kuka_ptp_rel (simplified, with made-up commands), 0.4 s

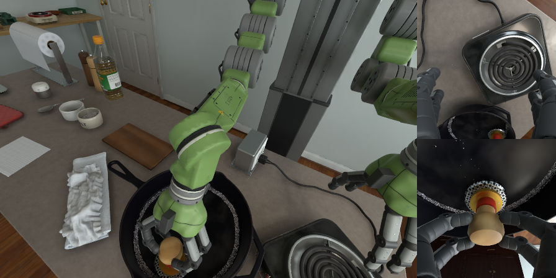R joints -12 58 5 33 150 87 76, 779 -66 88, 38 1 -92, -2 100 0, 33, tips 18 -25 130, 18 24 131, -18 23 130, -18 -24 131. L joints 2 11 81 25 110 159 -44, 568 217 190, 0 0 -100, 89 46 0, 126, tips 18 74 147, 18 -74 147, -18 -74 147, -18 74 147. Torso joints 787. Base. Camera 871 49 523, -66 -36 -67, -52 85 6

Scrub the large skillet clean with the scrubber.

R: PTP_REL {A1 6.86, A2 -20.46, A3 14.36, A4 17.74, A5 -3.44, A6 14.72, A7 -13.54}
R: GRIP(17.7)
L: PTP_REL {A1 0.13, A2 -0.50, A3 0.57, A4 0.05, A5 -0.04, A6 0.11, A7 -0.20}
SET_base({forward 0.3, left 0.1, turn_left 0.00})
